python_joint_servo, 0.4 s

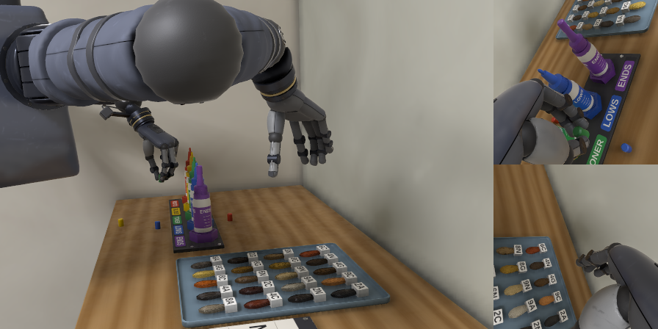R joints 91 94 -87 136 -105 60 -150, 406 -315 237, 0 0 -100, 96 30 0, 96, tips 15 -12 123, 21 106 124, 4 106 125, -13 107 122, -28 104 102. L joints 100 70 -117 117 106 -40 -34, 442 224 138, 0 0 -100, -37 93 0, 5, tips 15 -38 124, 24 -58 125, 6 -57 125, -10 -42 57, -21 -41 52. Torso joints 763. Base. Camera -173 -949 395, 60 78 -18, 79 -61 -5
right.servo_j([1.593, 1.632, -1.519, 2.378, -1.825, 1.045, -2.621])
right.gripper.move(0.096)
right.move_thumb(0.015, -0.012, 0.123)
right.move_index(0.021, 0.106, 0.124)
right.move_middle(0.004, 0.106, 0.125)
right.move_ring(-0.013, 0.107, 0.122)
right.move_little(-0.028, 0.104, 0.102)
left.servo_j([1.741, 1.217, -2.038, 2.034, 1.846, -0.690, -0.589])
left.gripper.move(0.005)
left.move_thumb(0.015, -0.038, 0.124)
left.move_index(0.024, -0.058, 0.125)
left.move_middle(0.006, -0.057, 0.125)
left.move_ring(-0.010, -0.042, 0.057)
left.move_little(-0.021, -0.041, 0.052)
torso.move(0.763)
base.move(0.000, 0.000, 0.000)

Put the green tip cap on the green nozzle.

right.servo_j([1.592, 1.632, -1.520, 2.377, -1.826, 1.043, -2.621])
left.servo_j([1.888, 1.096, -2.001, 1.933, 1.775, -0.745, -0.189])
left.gripper.move(0.000)
left.move_thumb(0.016, -0.048, 0.120)
left.move_index(0.023, -0.053, 0.123)
left.move_middle(0.006, -0.053, 0.123)
left.move_ring(-0.011, -0.042, 0.056)
left.move_little(-0.021, -0.042, 0.051)
